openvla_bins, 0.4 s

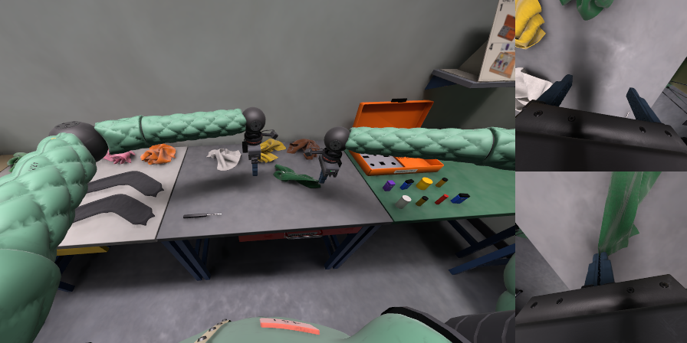R 280 36 748, 0 71 70, 6 -70 71, 2. L -15 -31 747, 0 71 70, 8 70 -71, 99. Base. Head -5 44. Camera 1442, 0 -71 -70

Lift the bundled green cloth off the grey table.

137 146 127 128 110 112 0 135 123 131 128 128 128 229 128 128 128 128 128
